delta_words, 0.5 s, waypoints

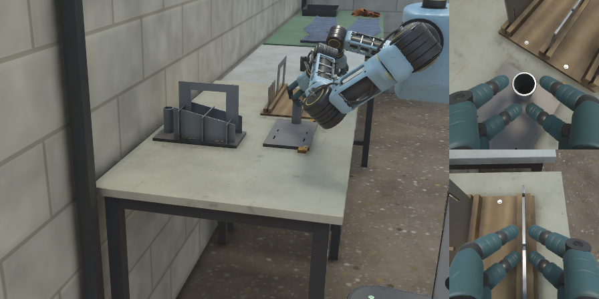R 448 512 2242, 15 81 57, 97 0 -26, 10, tips 19 -14 130, 19 12 130, -19 12 130, -19 -12 130. L 261 507 1876, -22 79 57, 94 1 35, 35, tips 18 26 131, 19 -26 131, -19 -10 126, -19 10 126. Base. Camera 597, 0 35 94, 100 -1 0

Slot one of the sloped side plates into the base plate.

R down 17 near 1 tipaway 0 close 10t500508501i500493501m500493501r500507501 L left 6 up 110 near 37 tipaway 3 cw 7 tipleft 1 open 15t500508500i500492500m500478505r500522505 B500500500
